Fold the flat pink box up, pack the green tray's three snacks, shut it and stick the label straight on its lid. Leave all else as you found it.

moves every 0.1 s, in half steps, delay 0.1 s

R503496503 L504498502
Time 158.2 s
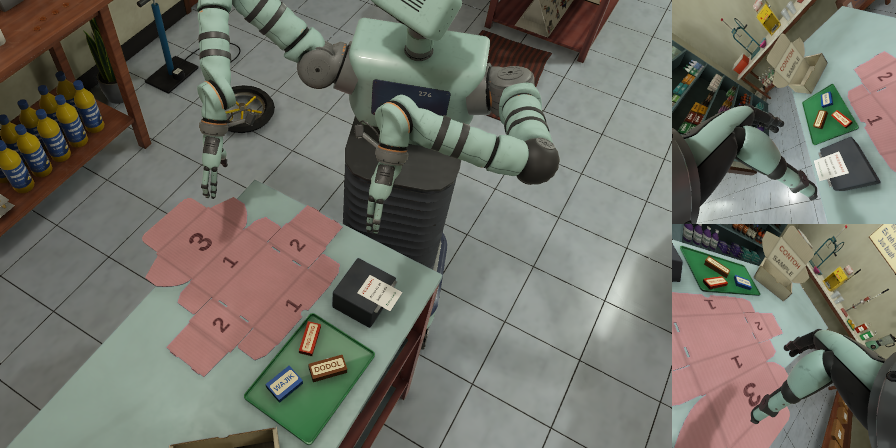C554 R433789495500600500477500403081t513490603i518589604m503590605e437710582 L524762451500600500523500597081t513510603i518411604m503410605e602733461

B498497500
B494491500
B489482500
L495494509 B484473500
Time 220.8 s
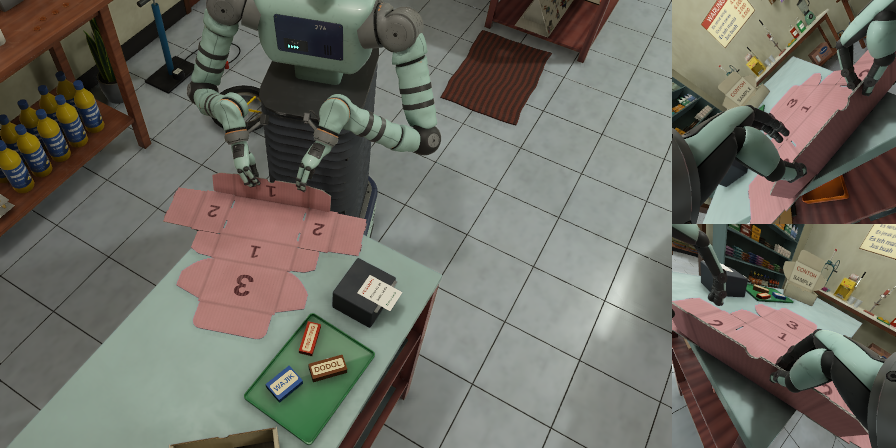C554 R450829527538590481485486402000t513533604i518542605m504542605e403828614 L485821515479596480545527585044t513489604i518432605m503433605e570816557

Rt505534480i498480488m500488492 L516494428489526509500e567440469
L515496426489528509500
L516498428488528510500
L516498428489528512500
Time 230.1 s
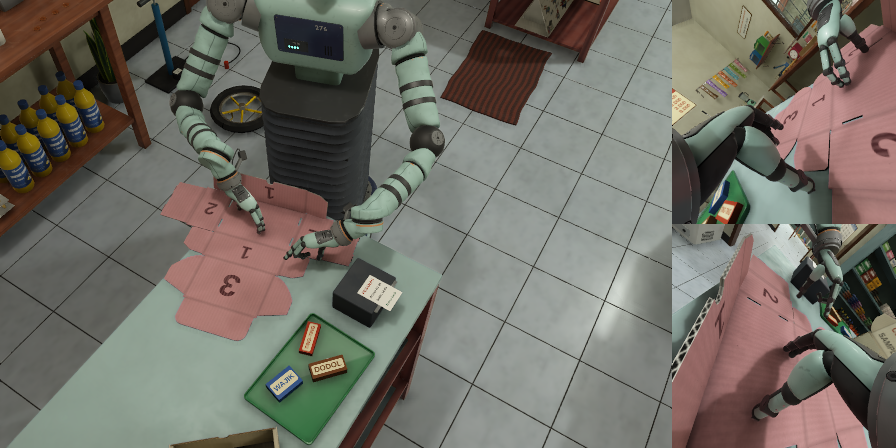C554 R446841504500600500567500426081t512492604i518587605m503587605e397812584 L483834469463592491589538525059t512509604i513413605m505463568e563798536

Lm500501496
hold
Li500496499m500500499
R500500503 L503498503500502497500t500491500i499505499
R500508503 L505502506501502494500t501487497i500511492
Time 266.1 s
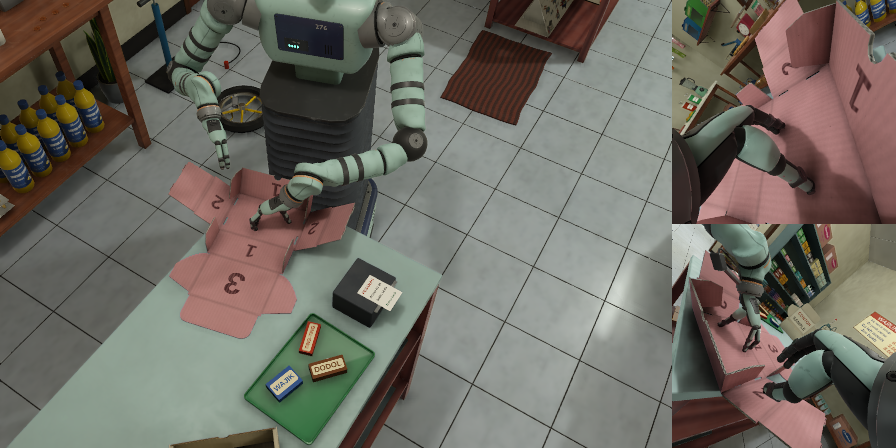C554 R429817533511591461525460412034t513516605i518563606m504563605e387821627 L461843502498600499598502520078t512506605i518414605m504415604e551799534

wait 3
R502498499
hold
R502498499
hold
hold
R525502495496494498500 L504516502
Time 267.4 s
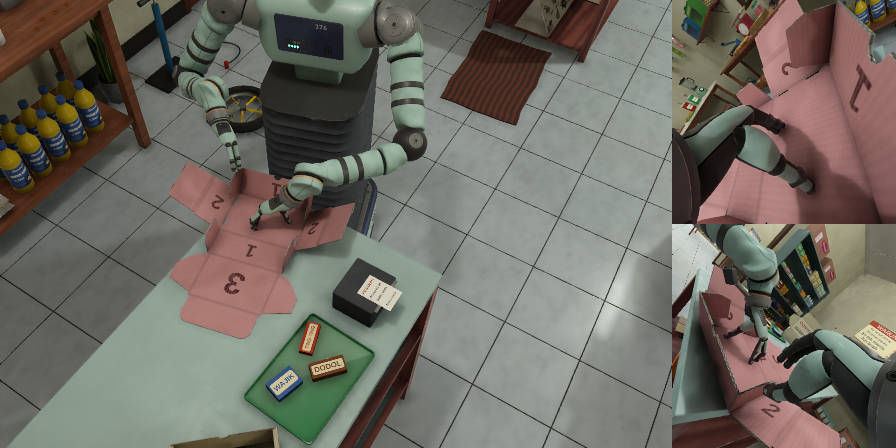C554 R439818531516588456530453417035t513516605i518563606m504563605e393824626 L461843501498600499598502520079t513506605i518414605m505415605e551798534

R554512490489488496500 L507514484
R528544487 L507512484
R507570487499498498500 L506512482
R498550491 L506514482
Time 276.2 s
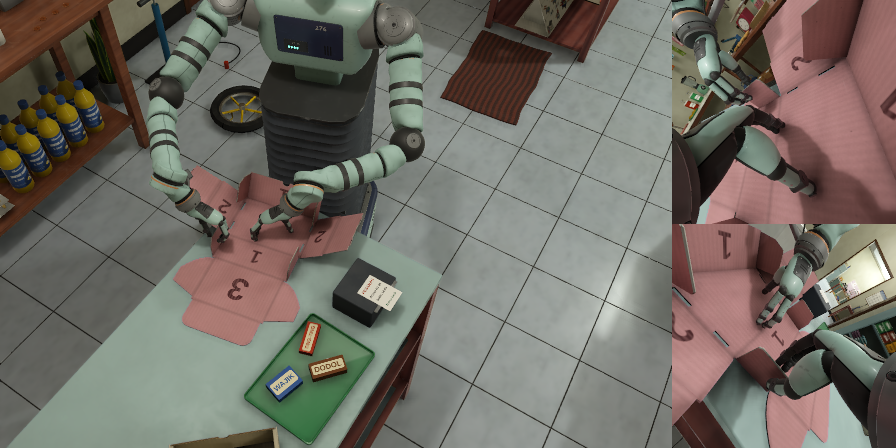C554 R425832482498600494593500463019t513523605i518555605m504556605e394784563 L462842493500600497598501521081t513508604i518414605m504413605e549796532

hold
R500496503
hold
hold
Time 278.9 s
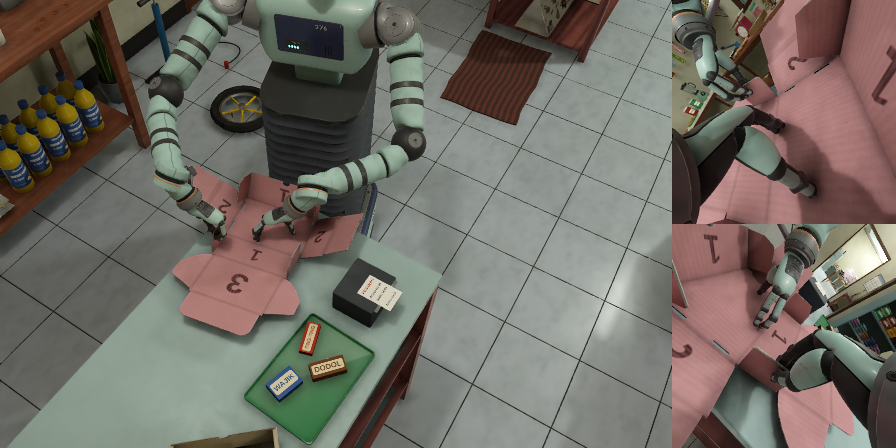C554 R427831486497600494591500458000t512534604i517544605m504545604e390785566 L463843492498600496599503517081t513509604i518412605m504413605e550797533

R507482515494500502500
R507482518493500503500 Li500501500m499497501
R508484519488500504500
R508486519485500507500 Lm498497501
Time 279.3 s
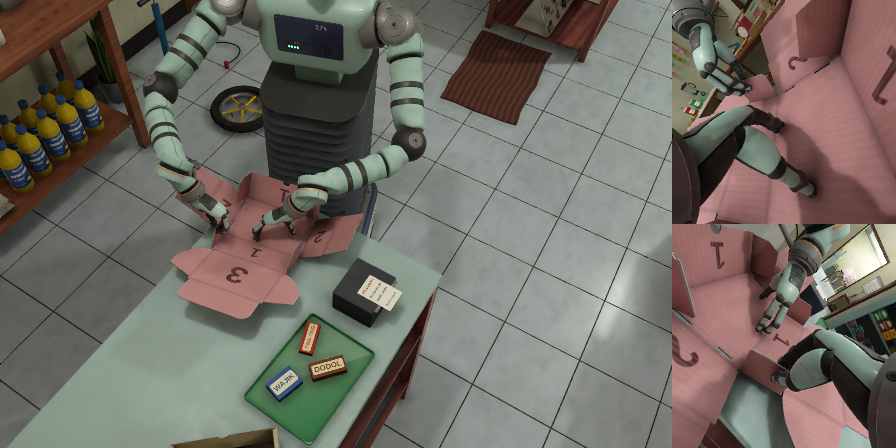C554 R428829488494599489591500458000t512534604i517544605m505545604e385786571 L463843492498600496599503516081t513509604i518413605m505413605e550797533

R509488521481500508500 Lt500498501m498497502
R509490521479500509500 L503518500501500494500m497497502
R509492521478500510500
R510492522476500512500
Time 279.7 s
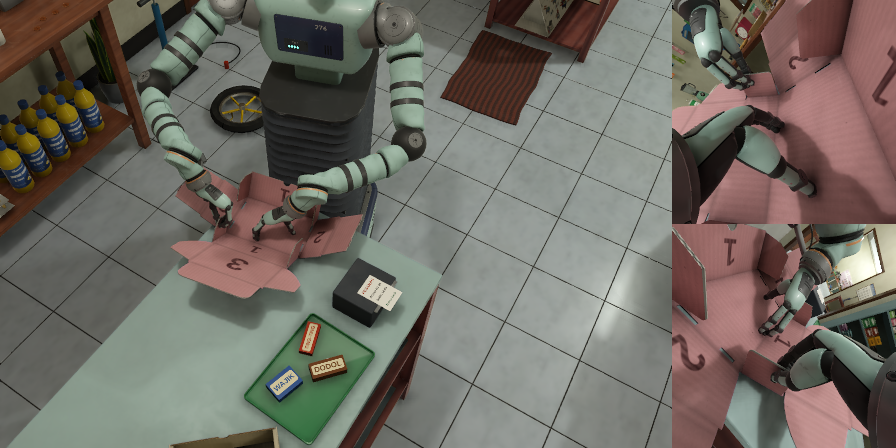C554 R429828492487596473591500458000t512534604i517544605m505545604e380789577 L463843493498600496599503516081t512508604i518413605m505412606e550797533

R510496522476500512500 Lm496498501
R510498522478500510500 Lt501499500
R510498522481500508500
R509500521482500507500
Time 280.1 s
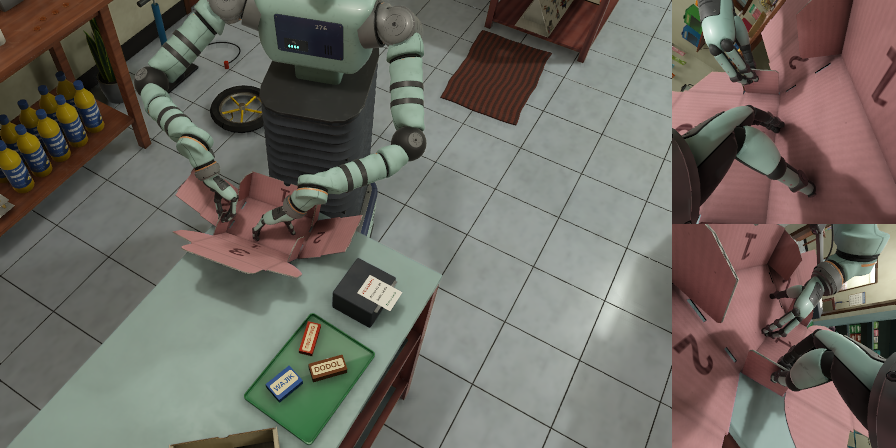C554 R431828496480588456591500458000t512534604i517544605m505544604e377793584 L463843493498600496599503516081t512508604i518413605m505412606e550797533

R511502520487498506500 Lm495498500
R511504520494498505500 Lt502498500
R508506519497500503500
R508508519498500501500t505526487
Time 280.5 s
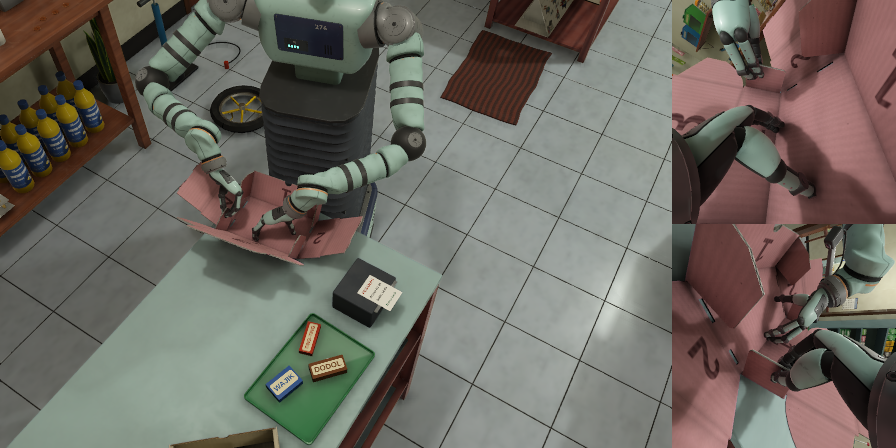C554 R433828500477582448591500458000t512534604i516544605m505544604e376796588 L463843493498600496599503515081t512510603i518413605m504411605e550797533

R508510519
R505512516 Lt503496500m496501501
R503510510 Lt504495501m496502501
Lt504494501
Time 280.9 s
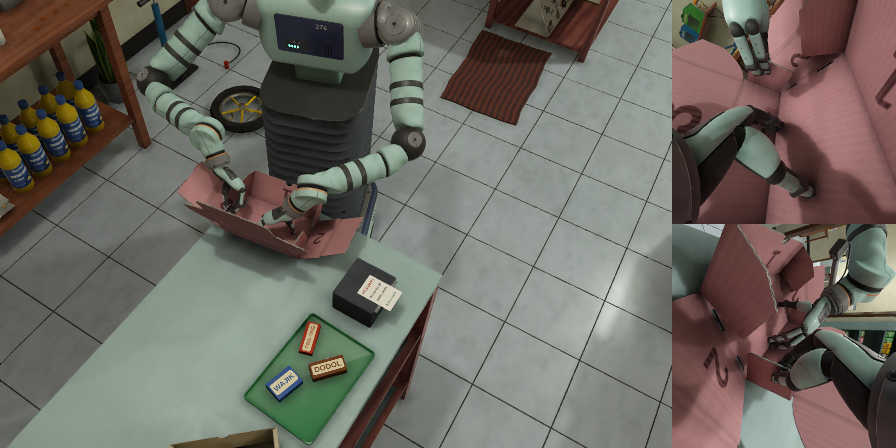C554 R434830503476582447591499458000t512534604i516544605m505544604e376797590 L463843493499600496599502515081t511509603i518413605m504410605e550797533

Lm496503502
hold
R501506502501502502500t507529483i499481490 Lt505494502m496504502
R502510509501506502500t507532480i499479488m500491495 L503518500493498495500
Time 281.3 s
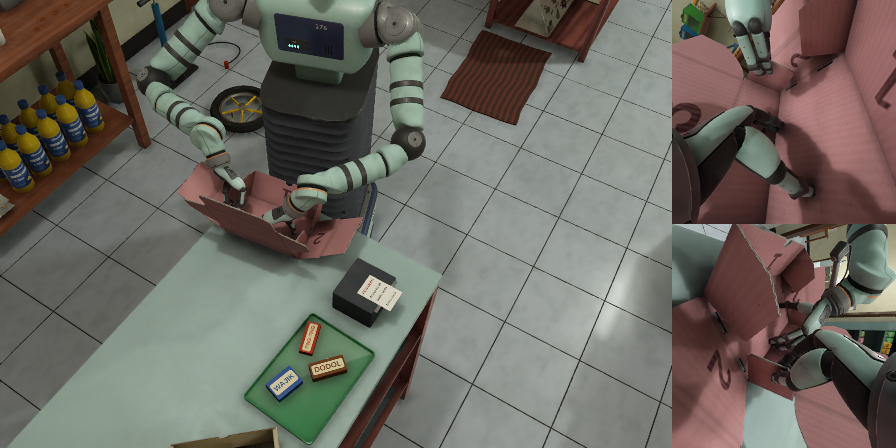C554 R434830503476582447591499458000t512534604i516544605m505544604e376798590 L463843493498600496599502515081t512509603i518413605m503410605e550797533

R503514516503510500500t507533480i499478488 L504518502487498493500
R504516517503510500500m499490495 L504516502485496494500m496504501
R507516515503508500500 L503516500485496494500
R511512507506516498500 L503516500491498495500
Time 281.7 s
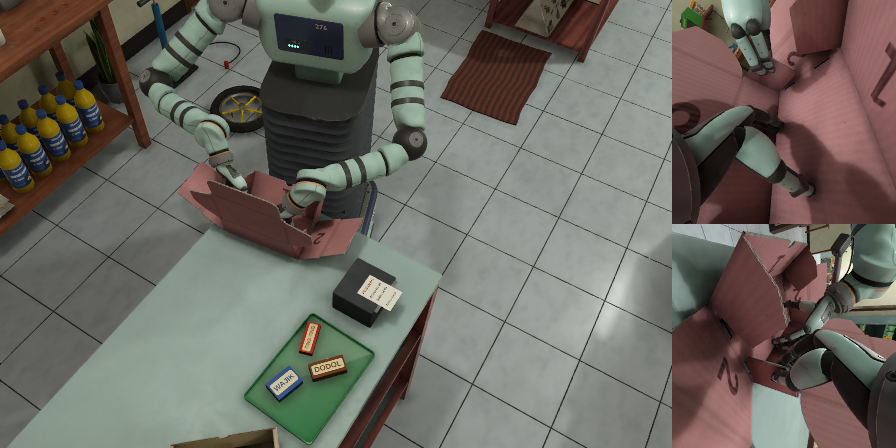C554 R435832507472581449588499452000t511535604i517543605m503545604e377801592 L463843493501599484599502515081t512509603i518413605m503412605e551797533

R512508498509526495500t509533480m501491497 Lt505495501m497503501
R511506494511532494500 L505514496
R511506494511532494500 Lt506495501
R507506497507520497500
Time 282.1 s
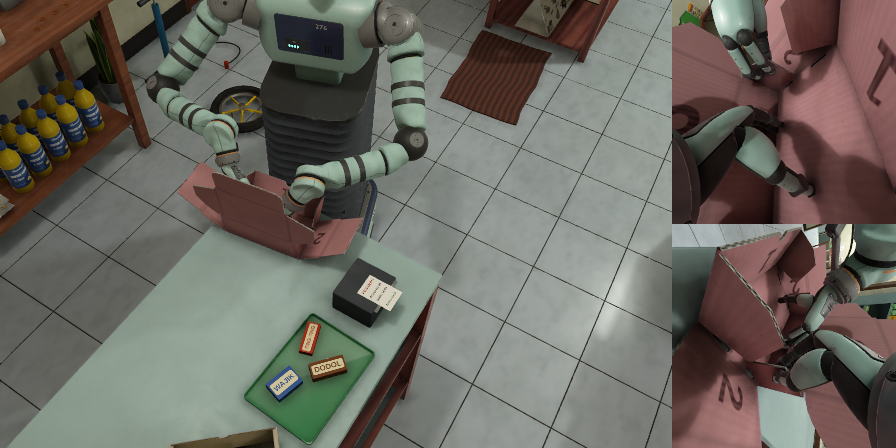C554 R437832506467585458577499437000t511535604i517543605m503545605e384806589 L463843493501598482599501514081t512508603i518413604m503412606e552798533

Lm498504501
hold
R500498500500500500500m501490495 L500498500500500500500i500501500
hold
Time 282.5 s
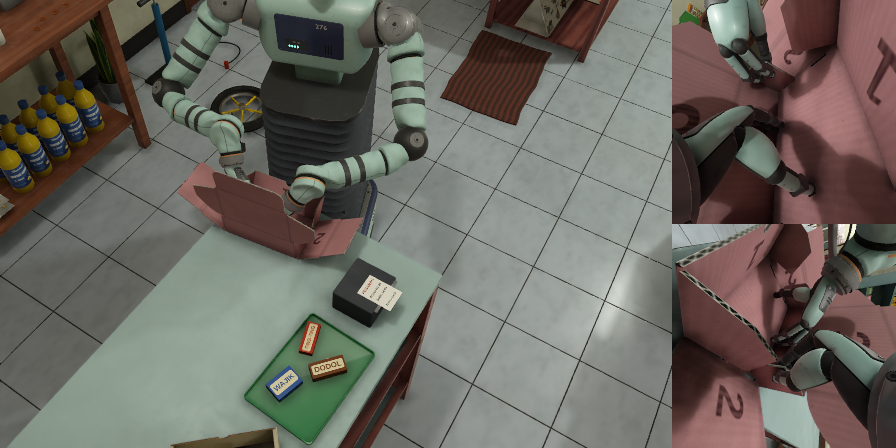C554 R437832506466585461574499432000t511535604i517543605m503545605e385807589 L463843493501598482599501514081t513508603i518413604m503412606e552797533

Lm499502500
Li500499500
Lm500499499
R500504503 Lt501497500
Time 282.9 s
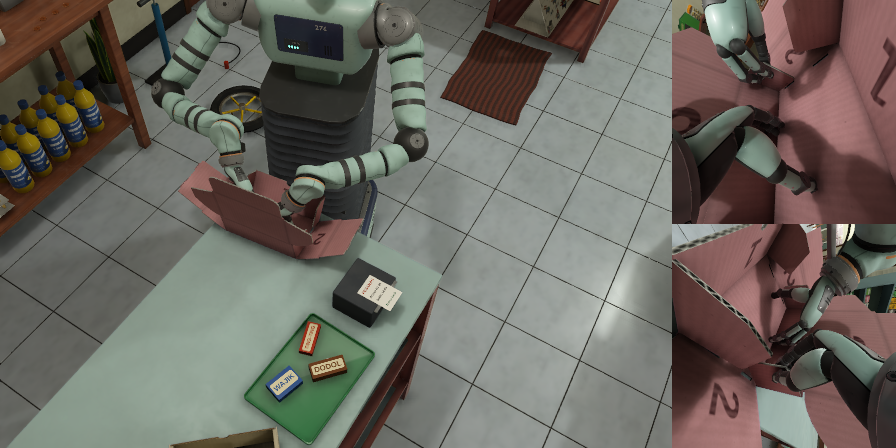C554 R437831505466585460574498433000t511535604i517543605m502545605e385806589 L463842493501598482599501514080t516506604i518412604m502416606e552797533

Lm500498499
Lt500497500m500497499
hold
Lt499498501m500497500
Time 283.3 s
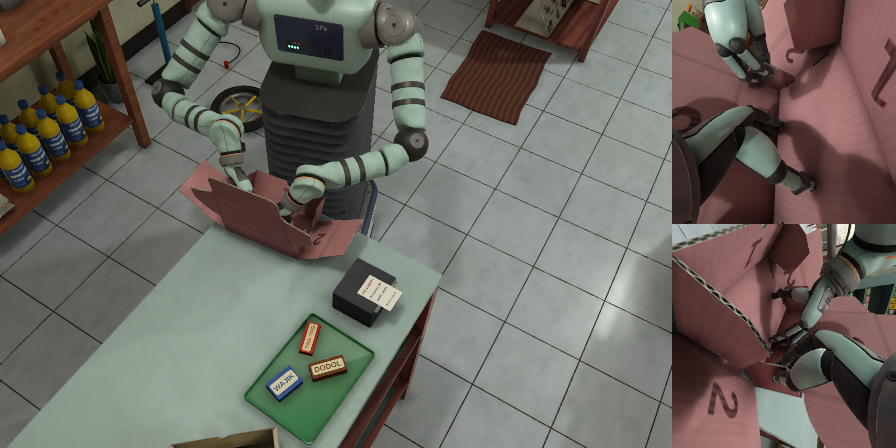C554 R437831505466585460574498432000t511535604i517543605m502545605e385806589 L463842493502598482599501514079t515505603i518412605m503415605e552797533

Rt510532480
Lm500497500
Lt499499500
Lm501497499
Lt499499500
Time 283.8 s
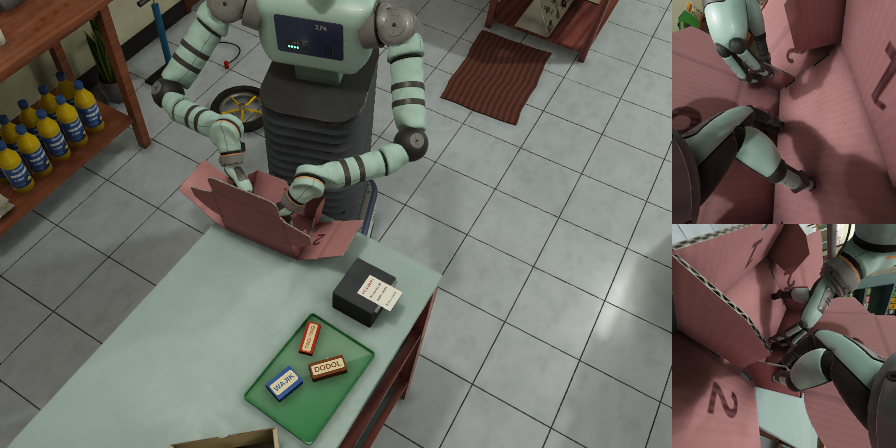C554 R437831505466585460574498432000t511535604i517544605m502545605e385806589 L463842493502598482599501514079t514505604i518412605m503413605e552797533

Lt499499500
Lt498498500m500498500
hold
hold
Lt499499500m499500500
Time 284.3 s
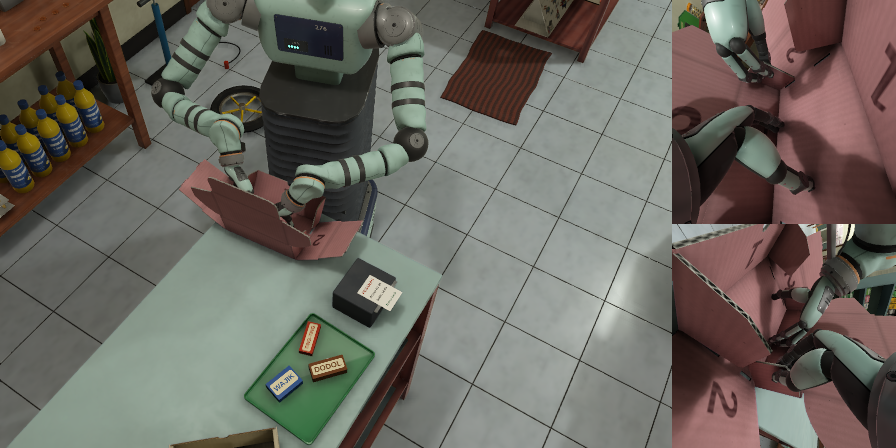C554 R437831505466585460574498432000t511535604i517544605m502545605e385806589 L463842493502598483599501514080t513504604i518412605m504411605e552797533

hold
hold
Lm499501500
Lm499501501
hold
hold
Lm500501500
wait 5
Lt500499501
R498506501503502500500t510532480i498477487m502489494 Lt500497501i500502501m500502500
R502506499506510498500 L501504502500498500500
R502508496509520498500 L500508503500494500500
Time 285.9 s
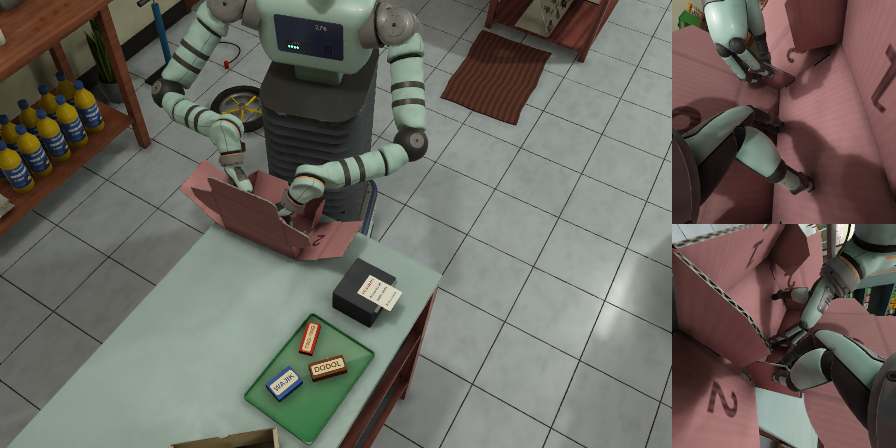C554 R437831505465586462573499431000t511535604i518544605m501545605e386807588 L463842493502598483599501515078t513504604i518413605m503414606e552797533

R502510493510524497500 L500508503498492501500
R504510492509524495500 L501508502500492503500i500502500
R502512490508522494500 L500508503501492502500t503498501
R501512489507522492500 L500508503500492500500t505498501
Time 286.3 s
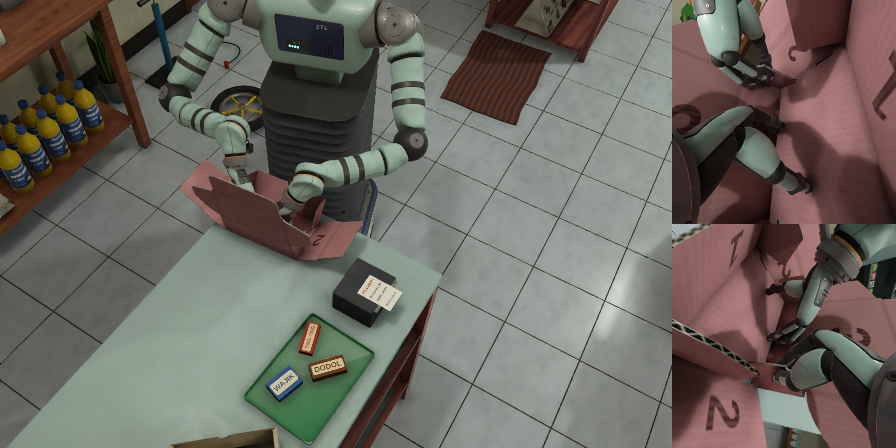C554 R439832504463589472560500420000t512535604i518543605m501545604e392809585 L463843494502598482598501520077t509504604i518414605m503415605e551798534

R499512486507524492500 L498508504500492500500
R496512485508524494500 L498506504500492500500t507498501
R496512485507522492500 L498506504501492502500t508498501i500502501
R497512487505520493500 L500508503501492502500t509499501m500501500
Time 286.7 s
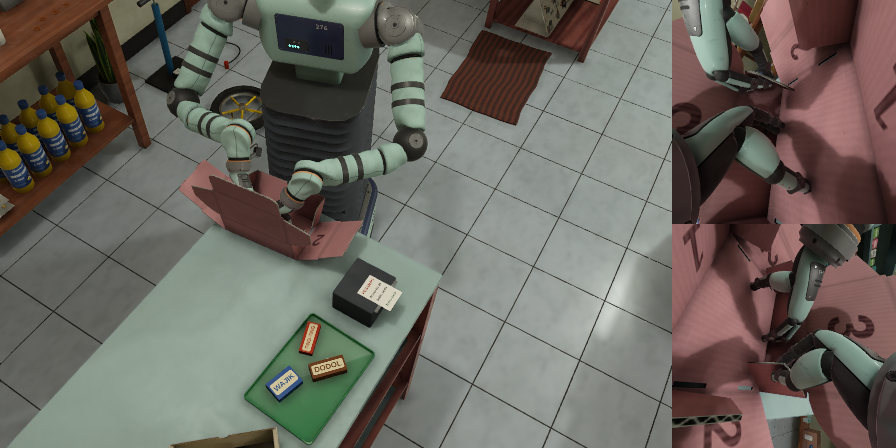C554 R440832501464592481546500411000t513535604i518544605m501544604e397810582 L463843494503598482597501525077t509504604i518414605m504414605e551799534

R495512494505514496500
Rt507531481i498476486 Lt510499501
L500508503500498500500t510499500
Lt511499500
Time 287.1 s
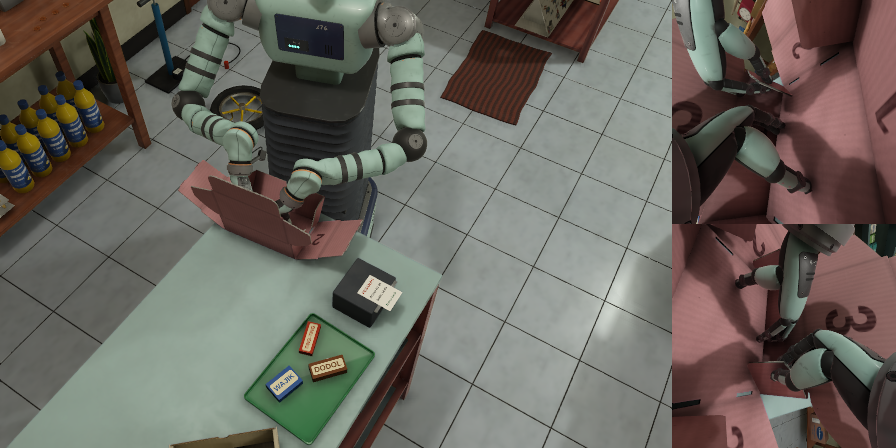C554 R440832500466593485539500408000t513535604i517544605m501544604e399811581 L463843494504598482596501527077t510504604i518415605m504415605e551799535

Lt511499500
R494512502501500502500
R495512509501494504500 Lt510498500
R494514518499488506500
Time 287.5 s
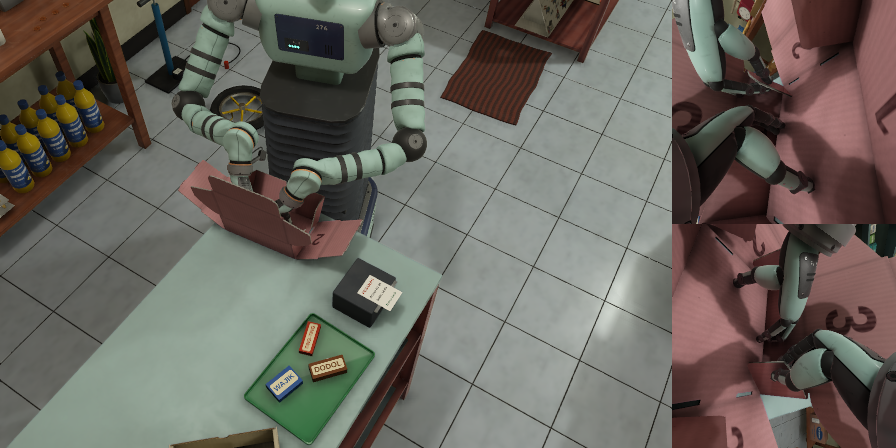C554 R440832500465592484540500408000t513535604i517544605m501544604e399811582 L463842494504598482596501527078t514505604i518415605m504415605e551799535

R494514521498484507500 L501508502
R492514519499486508500 L501506502t508498500i500502500m499499499
R494514512499492506500 L501490504
L503474507501500502500t507499500
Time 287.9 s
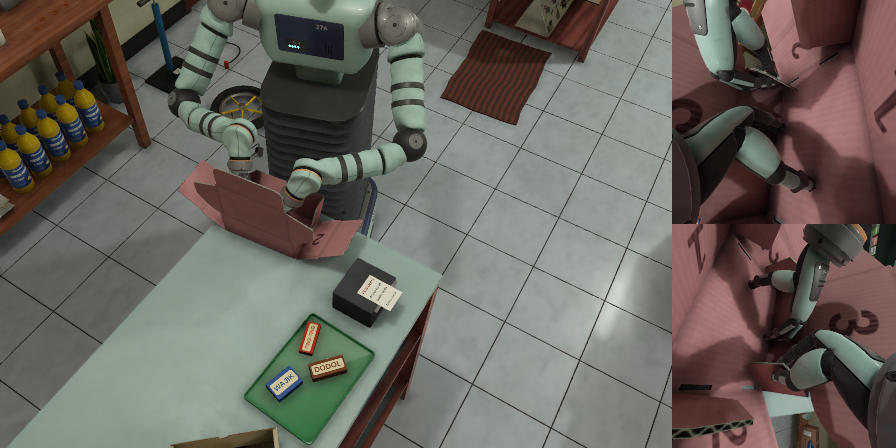C554 R440833504462590478550500413000t513535604i517544605m501545604e395811585 L463842495504598483596500527076t516504604i518416605m504416605e551799534

L511460504510508502500t498502500i500499500m499498500
L518456501518516503500t493503501i500497500m500499501
Rt506531482 L521452501524520504500t493503501
L521444504521520504500t495502500
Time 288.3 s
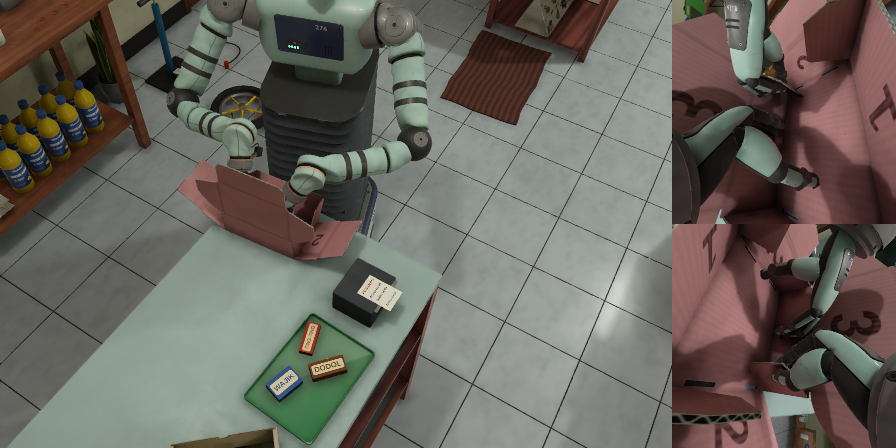C554 R440833504462590477550499414000t513535604i517544605m501545604e395811585 L466834495502600492598500519080t516506604i518414605m503413605e555793531

L522430508514512501500
L527420514
L545430520
L557448523
